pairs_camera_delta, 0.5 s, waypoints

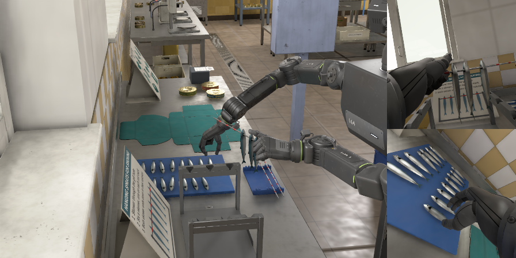R 69 91 1908, 3 93 38, -100 4 -2, 29, tips 13 18 105, 20 60 105, 6 60 105, -8 33 55, -18 33 50. L 163 67 1396, -73 35 59, 68 48 55, 0, tips 46 -84 65, 19 -39 47, 4 -37 44, -10 -35 39, -24 -38 44. Base. Camera 890, -2 -92 -39

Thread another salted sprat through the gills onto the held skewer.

R: position x=+1 y=+4 z=+3 rotation rx=+0.6 ry=+0.0 rz=+0.2 grip=+1 thumb thumb_x=+0 thumb_y=+0 thumb_z=+0 ring ring_x=+0 ring_y=+0 ring_z=+0 little little_x=+0 little_y=+0 little_z=-1 | L: position x=+0 y=+0 z=+0 rotation rx=+0.1 ry=+0.0 rz=+0.0 thumb thumb_x=+0 thumb_y=+0 thumb_z=+0 index index_x=+0 index_y=-1 index_z=-1 middle middle_x=+0 middle_y=-1 middle_z=-1 ring ring_x=+0 ring_y=-1 ring_z=+0 little little_x=+0 little_y=+0 little_z=+0 | base forward=+0 left=+0 turn_left=+0.0
